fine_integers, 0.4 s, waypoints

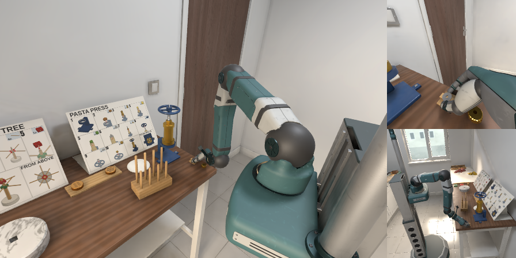R 463 -323 878, 74 3 -67, 4 -100 0, 13, tips 15 25 125, 16 64 126, 6 43 69. Base. Camera 78 519 1528, 39 -80 -45, -88 -47 8
46264,-32345,87817,-28529,-630,-12700,1323,1529,2550,12464,1558,6403,12580,622,4343,6866,0,0,0

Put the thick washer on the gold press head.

47903,-30831,102697,-28336,-1283,-12618,0,1535,3098,12350,1612,5852,12431,620,4344,6639,3,0,4
